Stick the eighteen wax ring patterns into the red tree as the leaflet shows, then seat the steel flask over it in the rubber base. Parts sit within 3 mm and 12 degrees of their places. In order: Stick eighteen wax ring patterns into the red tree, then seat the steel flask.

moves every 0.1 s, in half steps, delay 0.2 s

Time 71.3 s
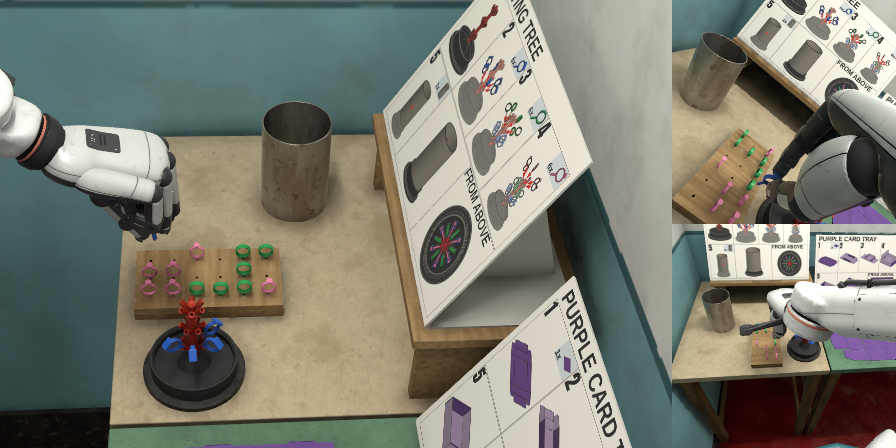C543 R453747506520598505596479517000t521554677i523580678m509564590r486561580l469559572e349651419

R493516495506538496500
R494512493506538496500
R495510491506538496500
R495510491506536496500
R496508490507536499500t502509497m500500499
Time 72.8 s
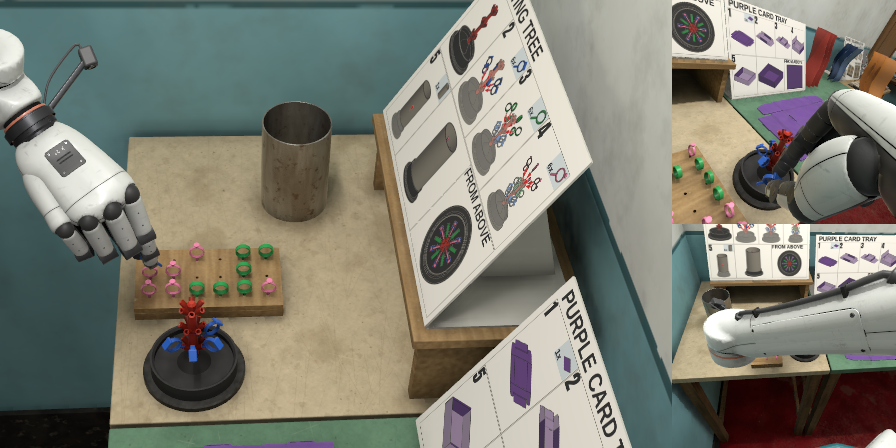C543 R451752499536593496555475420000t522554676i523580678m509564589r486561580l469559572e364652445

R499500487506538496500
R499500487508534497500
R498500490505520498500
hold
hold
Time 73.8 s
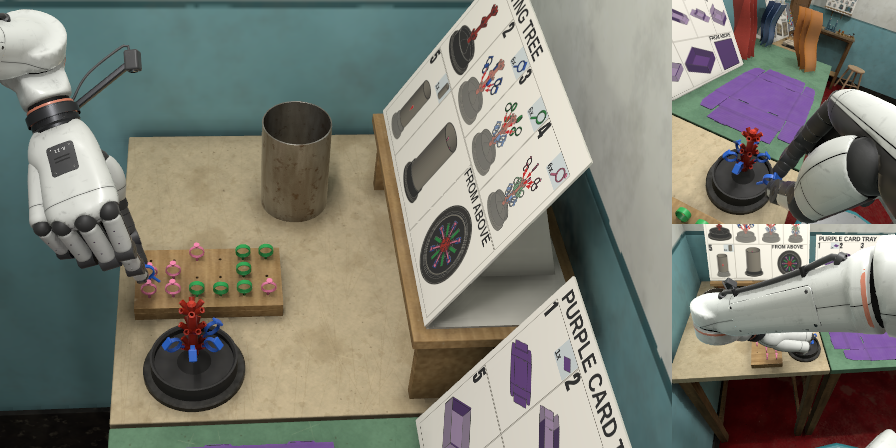C543 R450752494538592488512482402000t522554676i523580678m509564589r486561580l469559572e370655453

R499504487507538494500
R502506486507536494500
R504508485509536495500
R506512485509538495500
R512514488507536494500
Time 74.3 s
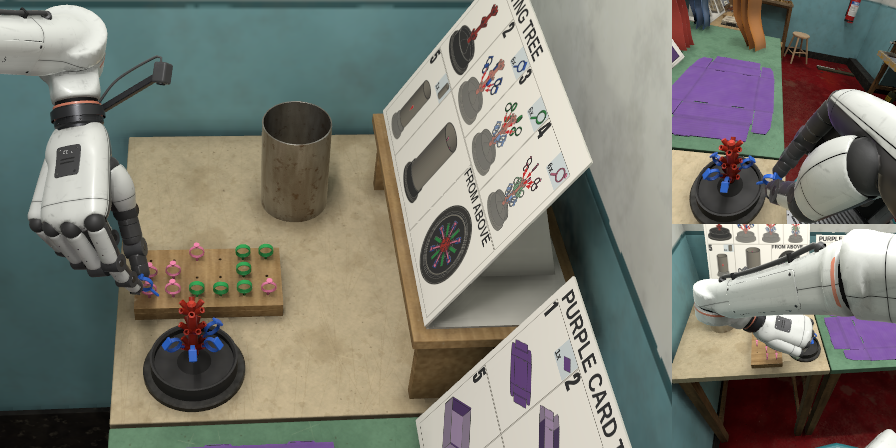C543 R450753491538591481476490403000t522554676i523580678m509564589r486561580l469559572e375658458

R517518486506534496500
R524526484503522499500
R526528485
R521522487
R513514490503498499500
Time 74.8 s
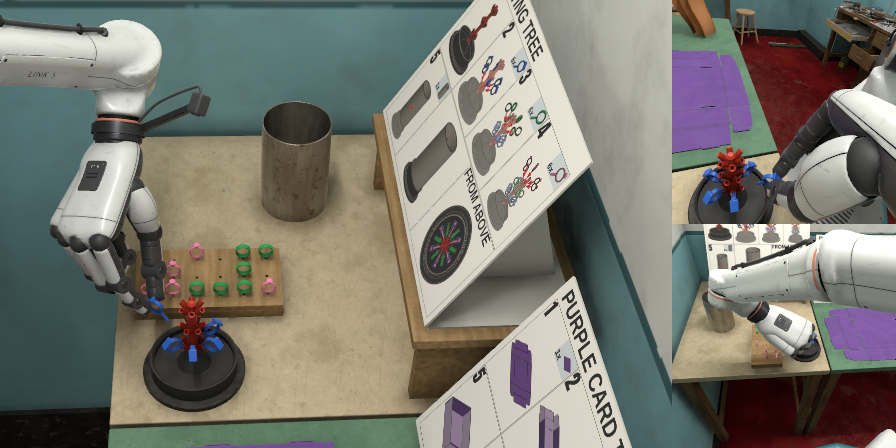C543 R454759487535590475450495414000t522554676i523580678m509564589r486561580l469559572e384662462

hold
hold
hold
hold
R503504497
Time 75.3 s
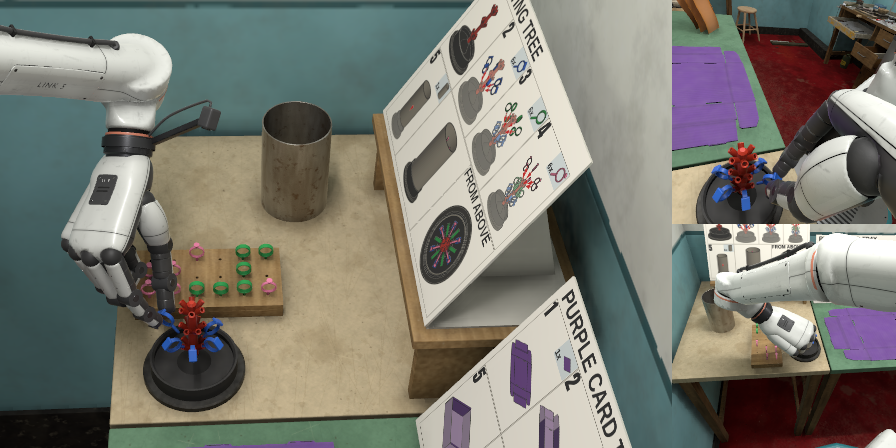C543 R457762486535590476450496413000t522554676i523580678m509564589r486561580l469559572e386663463

R506508496
R507508494
R506504496
R506504496
R504506495
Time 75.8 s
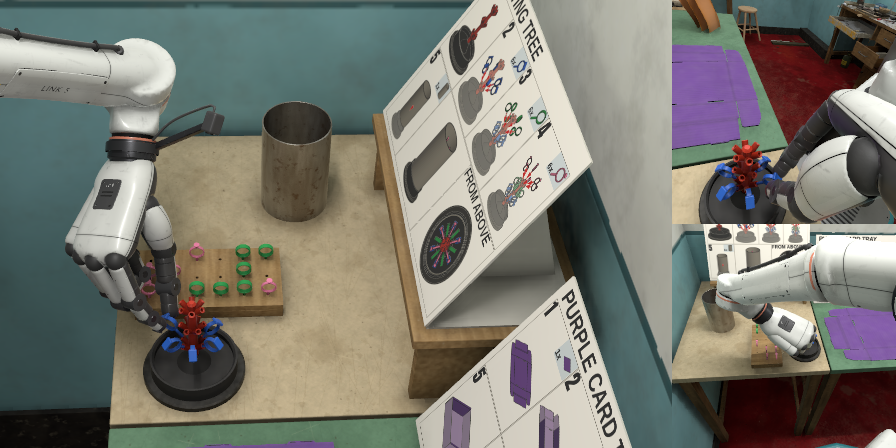C543 R458764485535590476450496413000t522554676i523580678m509564589r486561580l469559572e386663463

R505506493
R504504495
hold
hold
hold
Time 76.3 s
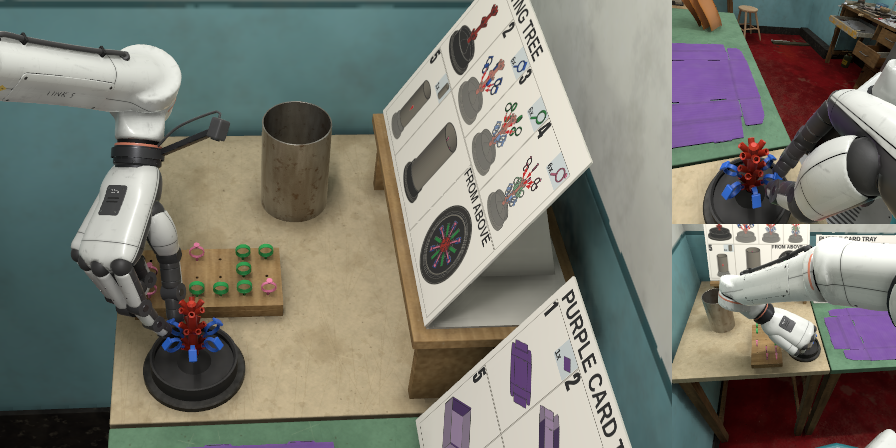C543 R460765485535590476450496413000t522554676i523580678m509564589r486561580l469559572e388664464

Rt501504499i501495498
Rt499500500i500499500
Rt500499500i500501500
Rt500499500i500502500
Rt501498500i500502500
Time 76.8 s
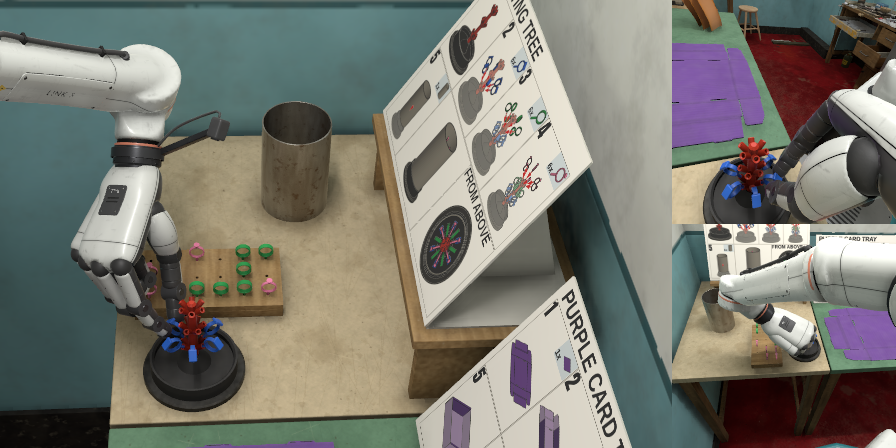C543 R460765485535590476450496413000t522553677i523581679m509564589r486561580l469559572e388664464

Rt500497500i499503500
Rt500495500i499505500m500499506r500497504l501498504
Ri499504500r500495505l500498504
Rm500499511r500498508l501497508
Rt500499500r500499505
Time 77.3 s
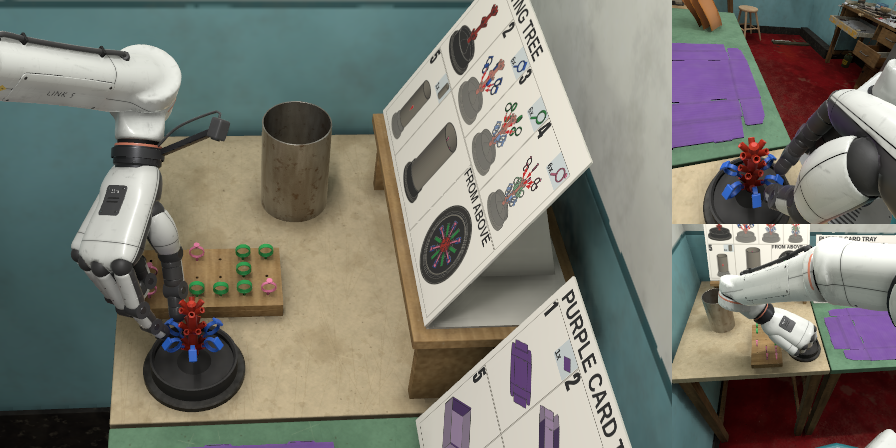C543 R460765485535590476450496413005t522548677i523586678m509563592r486559582l469558574e388664464

Rm499501505r500500504l500500504
Rm499500503r500500503l500500503
Rm500500503r500500503
Rm500500503r500500503l501500502
Rm500500503r500500503l501500502
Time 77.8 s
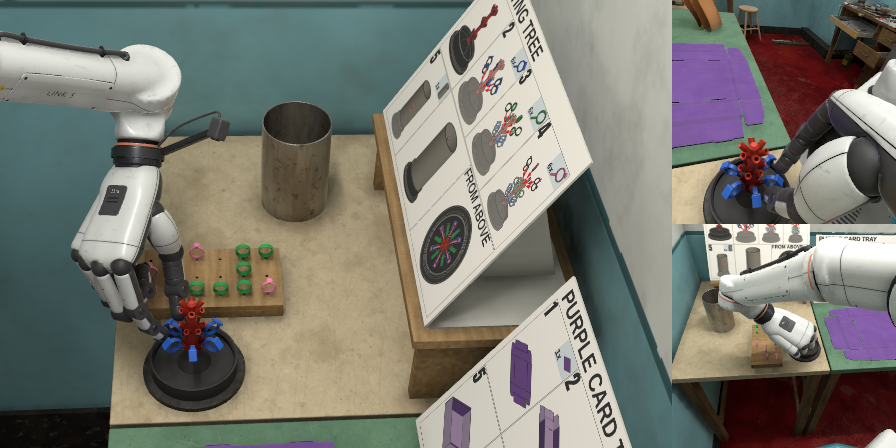C543 R460765485535590476450496413007t522547677i522587678m509562602r486557590l469556582e388664464

R496496498t500502499i500498499
R491490501t500506498i500494498m500500499r500500499l500500499
R485482504t500501500i500499500m500499500r500500501l500499500
R480476507t500502500i500497500m500500499r500500499l500500499
R479474508499492502500t500505499i501495499m500500496r500501496l501501497
R485472509498476504500t500508498i501491498m500500495r500500496l501501496
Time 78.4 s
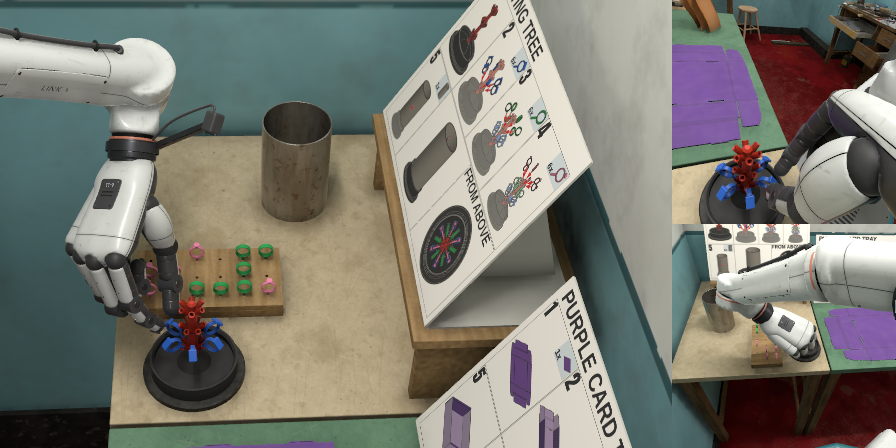C543 R458763486535590476451496413002t522550676i522584678m509562605r486557593l470555584e386663463

R493472506495466507500t500498501i500502501m500500502r500500502l500500502
R498472506494464508500t500499500i500501500m500500503r500500503l500499502
R505472509495464507500t500495502i499506502m500500503r500500503l500500503
R508472508495462507500i499503501m500500502l500500501
R510474507493462506500
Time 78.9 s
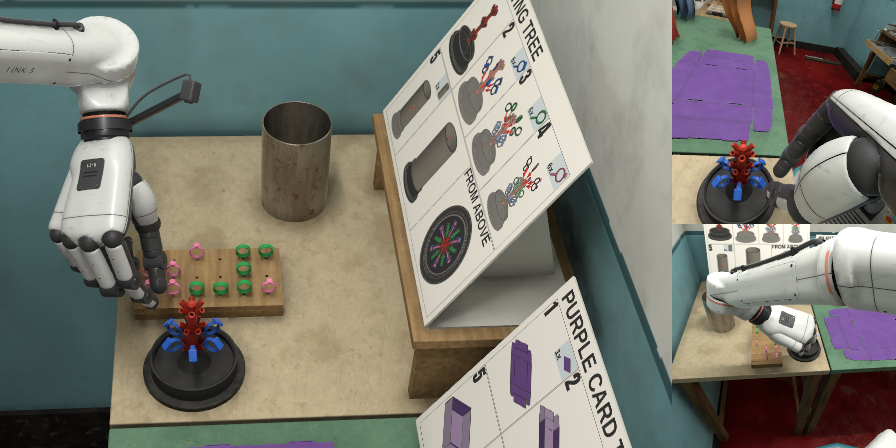C543 R455756489536592483475491404000t522552675i523580677m509562604r486557592l470556583e380659459

R511476505493464506500t500499500m500500501
R512476507492464508500
R513478505495464507500
R514480504495464507500
R514480504493464506500
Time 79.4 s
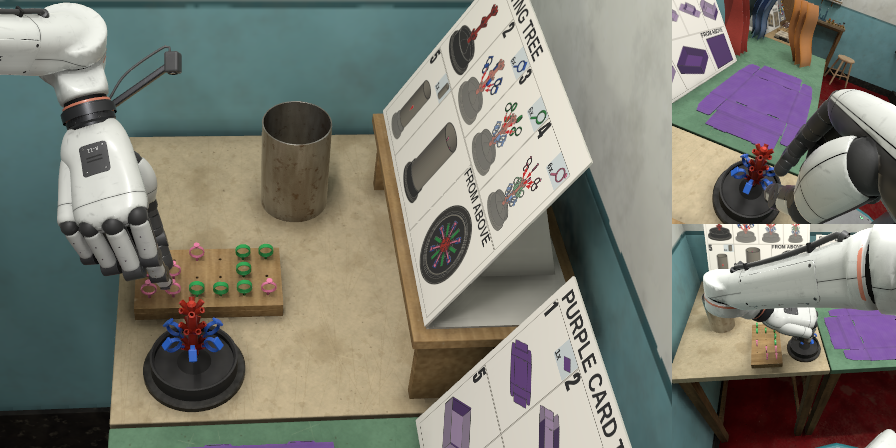C543 R459749492534594490512485402002t521549677i522584678m509562606r486557593l469556584e374656453

R514480504494464504500
R512482503494464504500
R513482501494462504500
R514482504493462506500
R514484504493464506500
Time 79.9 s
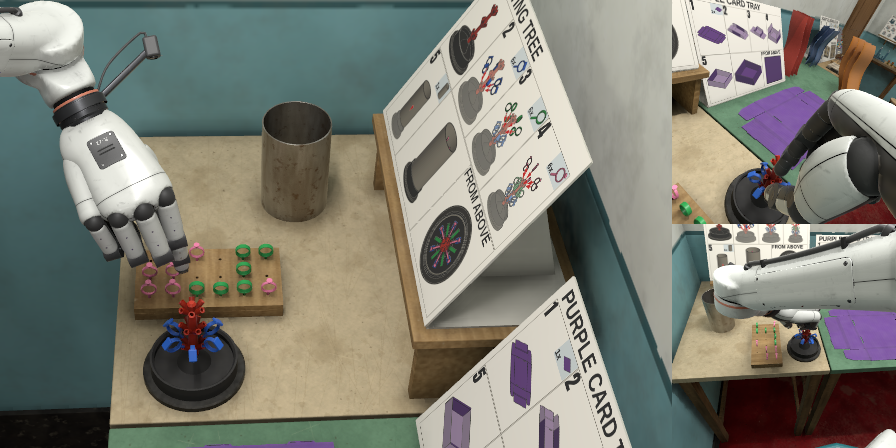C543 R462744494530595495546481413002t521549677i522584678m509562606r486557593l469556584e368653446

R512486503494464504500
R509488504496462505500
R511488505494462504500
R511490505494464504500
R510492507494462504500
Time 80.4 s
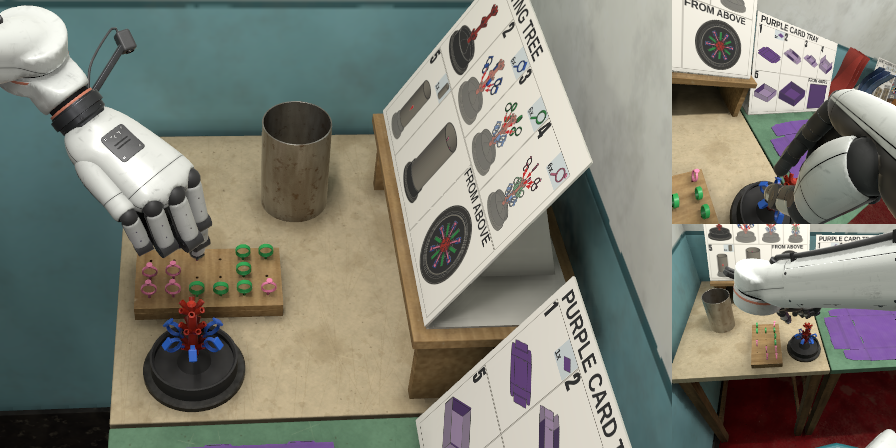C543 R466741495526597499575480437002t521549677i522584678m509562606r486557593l469556584e363651437

R510492507495462502500
R508494506495464502500
R508494506494462504500
R511494505494464504500
R512496503495464502500
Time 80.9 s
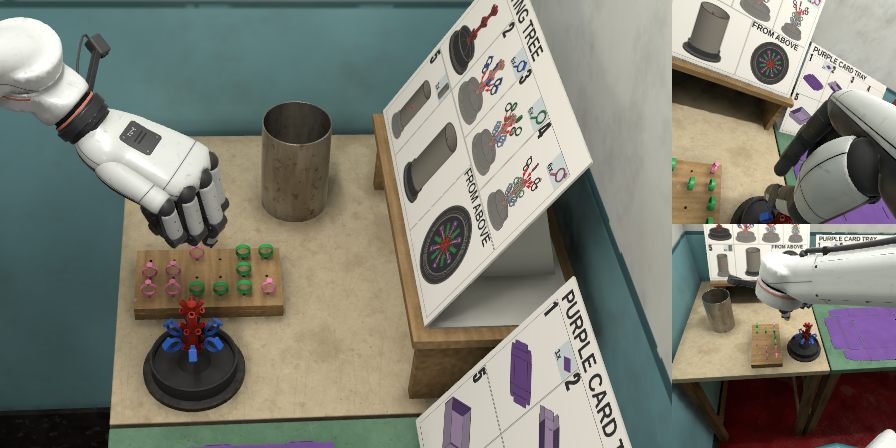C543 R468740498522598500593480469002t521549677i522584678m509562606r486557593l469556584e358650431

R512498503497462503500
R513498501497464503500
R515498500495462502500
R513500499495462502500
R514500497495464502500
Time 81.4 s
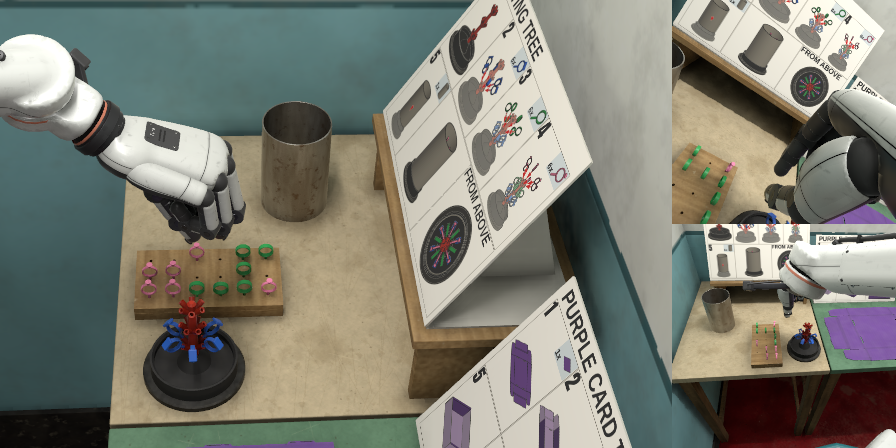C543 R472739499517598501598482505002t521549677i522584678m509562606r486557593l469556584e355650427

R515502500495464502500
R514504504494462499500
R512506507494464499500
R509508510494464498500
R507514514493464497500
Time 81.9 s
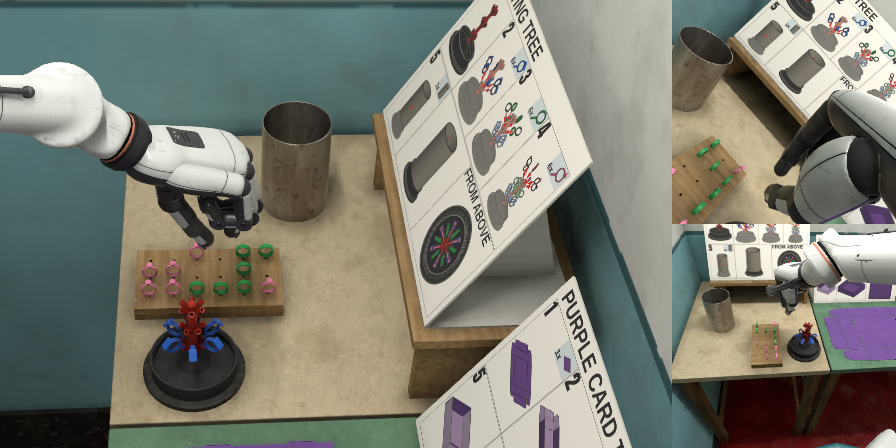C543 R475740500516599499590486541002t521549677i522584678m509562606r486557593l469556584e355650427

R504516517493464497500
R502518520493464497500
R502518520493464495500
R502520520494462493500
R502522520494462493500
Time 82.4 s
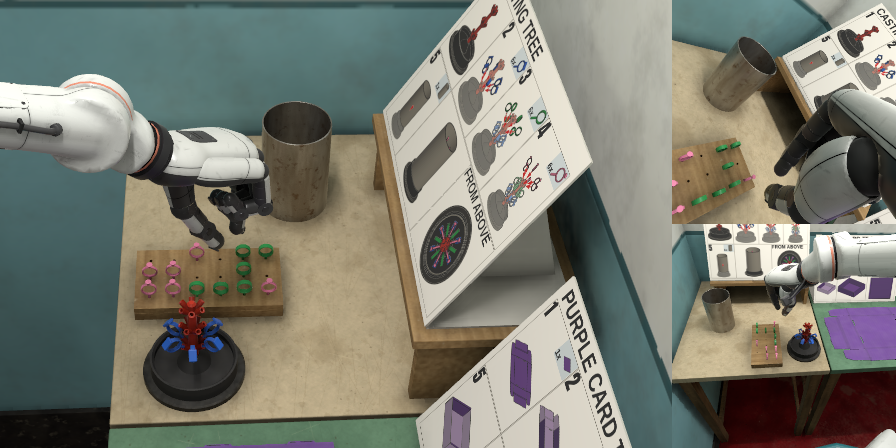C543 R477744505520598496570488571002t521549677i522584678m509562606r486557593l469556584e360650430

R504524517494464493500
R505526513496464494500
R504520510497472497500
hold
hold
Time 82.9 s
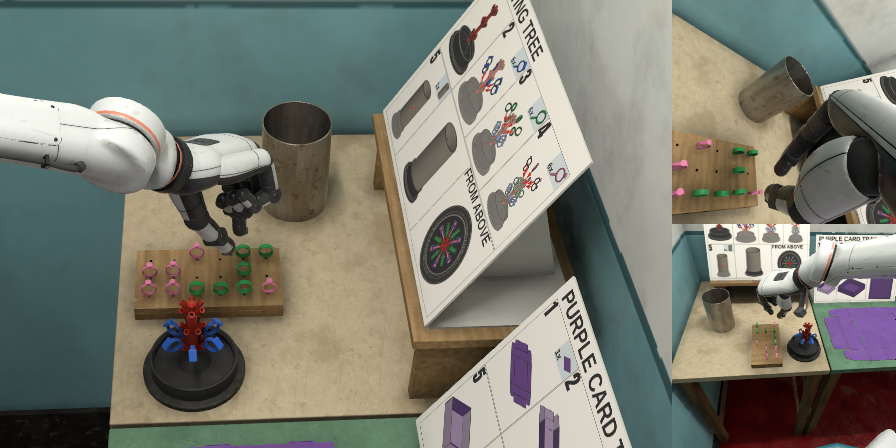C543 R479751509528596498540491591002t521549677i522584678m509562606r486557593l469556584e367651434

hold
R498500499502500501500
R498500499
hold
R501506498499492497500
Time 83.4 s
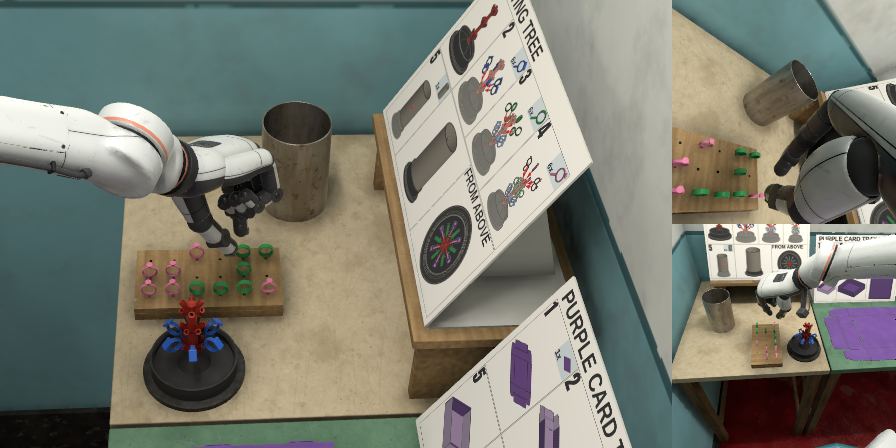C543 R479752510528596499537490592002t521549677i522584678m509562606r486557593l469556584e369651435

R504520500498476495500
R509530499499466493500
R510534496499462493500
R509532495501460494500
R509530495501462494500
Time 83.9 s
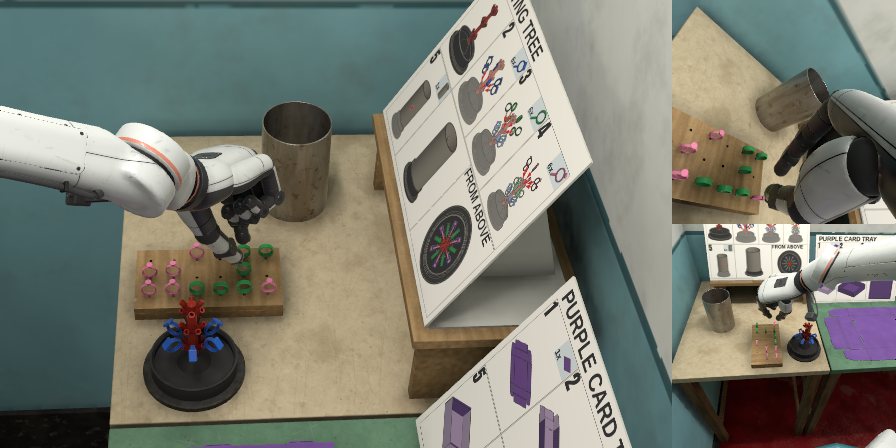C543 R481756510532595503519491598002t521549677i522584678m509562606r486557593l469556584e373652436

R507530494501472494500
R502524496501488498500
R497518497
hold
hold
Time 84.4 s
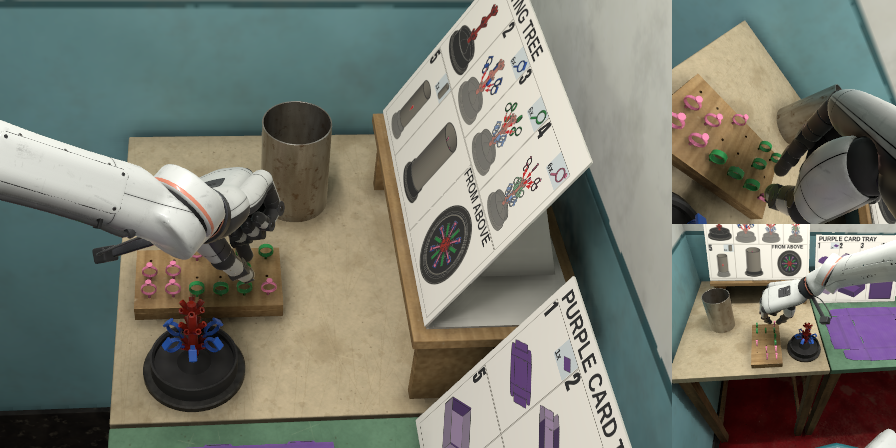C543 R482764510535593511494491599002t521549677i522584678m509562606r486557593l469556584e383655438

hold
R499510497
R497524497
R497530497
R499526497
